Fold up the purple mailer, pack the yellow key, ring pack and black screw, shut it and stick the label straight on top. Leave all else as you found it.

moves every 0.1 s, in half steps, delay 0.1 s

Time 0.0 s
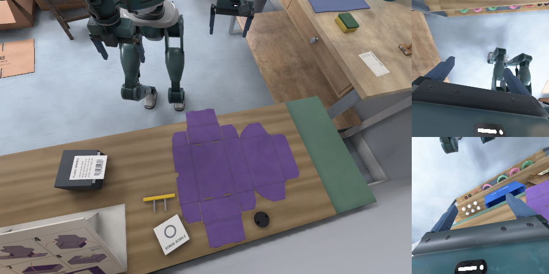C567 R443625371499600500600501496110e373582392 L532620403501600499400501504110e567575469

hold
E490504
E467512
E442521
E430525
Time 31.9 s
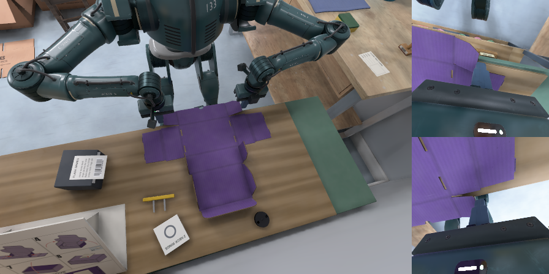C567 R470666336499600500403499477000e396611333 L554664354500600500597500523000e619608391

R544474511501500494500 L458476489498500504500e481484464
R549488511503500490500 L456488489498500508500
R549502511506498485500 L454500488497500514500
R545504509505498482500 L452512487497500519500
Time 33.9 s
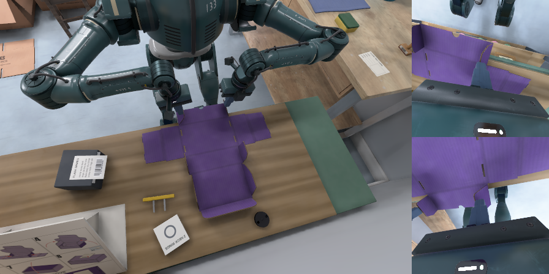C567 R489658340517599504404517477000e406608327 L535656350484599496596517522000e613605380

R420502417498500508500 L480500395515502490500
R418504412498500508500 L477506387514502492500
R420506413498500508500e452494533 L478510390511500492500e420494433
R418512412498500508500 L478516390511500492500e412498436
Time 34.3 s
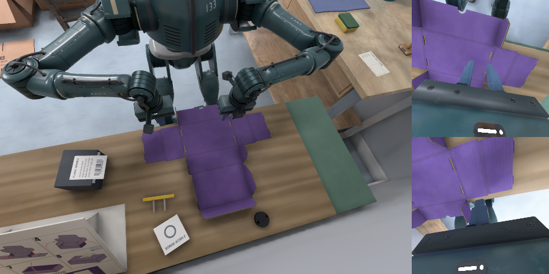C567 R472654324507600502403507477000e394607334 L534652331493600507597505523034e601604367

R419520415496500507500 L483514418508500493500e429504454
R422530418496500507500 L492510464e470500484
R441526441498500508500
R474510472 L501500498
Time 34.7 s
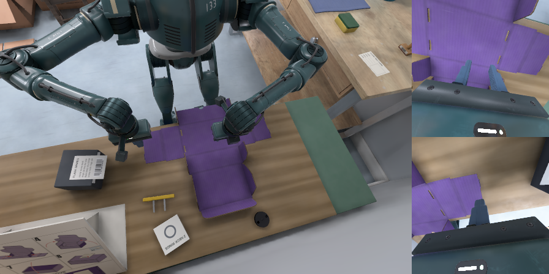C567 R454659305502600501403502477000e387607340 L531655314497599514597500523040e587604357

hold
hold
hold
hold
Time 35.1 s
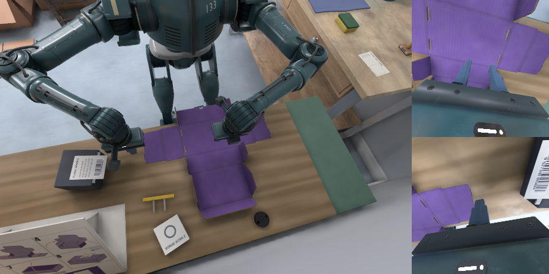C567 R450660302500600500403500477000e387608340 L531655314497599513597500523040e587603358

R506534501 L496538495
R510568503 L491572491
R508570502 L495572493
R504552502 L499552497
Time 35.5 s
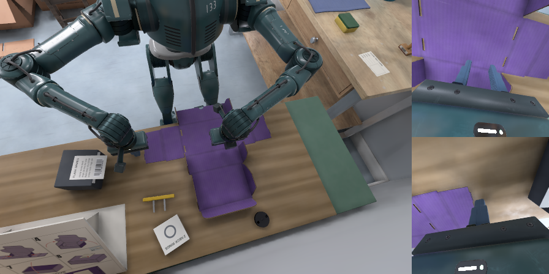C567 R452669302499600501403500477000e388611340 L530665313497599514597500523040e586608357

R510528503 L500538500
R516514504 L500530500
R521512507 L499520497
R519510506502500496500
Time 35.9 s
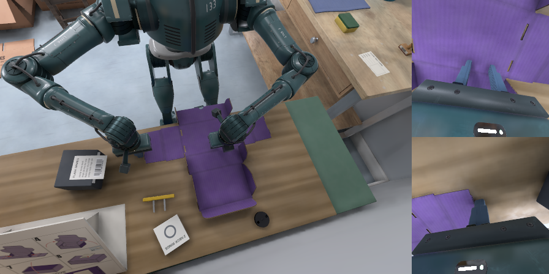C567 R453673303499600500403499477000e389613339 L530671313497599513597500523039e585612357

R518504505504500489500
R518496505504498480500
R522488505509498464500e472498526
R527482505513498448500e461498538
